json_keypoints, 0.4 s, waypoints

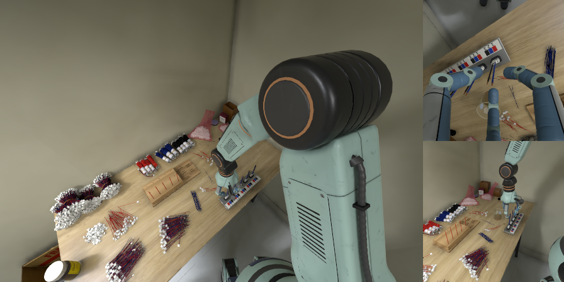R 334 120 131, -5 -10 -99, 38 92 -12, 37, tips 0 -28 147, 23 13 147, -23 13 146. Base. Camera 49 206 796, 65 -3 -76, -5 -100 0
{"arm": {"points": [340.8, 132.8, 249.8, 323.4, 94.1, 133.9, 345.1, 146.5, 127.2], "thumb": [0.0, -27.6, 146.7], "index": [22.5, 13.0, 146.5], "middle": [-22.7, 13.0, 146.5]}, "base": [0.0, 0.0, 0.000]}

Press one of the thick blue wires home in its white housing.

{"arm": {"points": [340.9, 132.8, 249.8, 320.5, 86.8, 134.9, 348.2, 153.9, 126.4], "thumb": [0.0, -35.3, 146.7], "index": [29.7, 17.1, 146.4], "middle": [-29.8, 17.2, 146.4]}, "base": [0.1, -0.1, 0.000]}
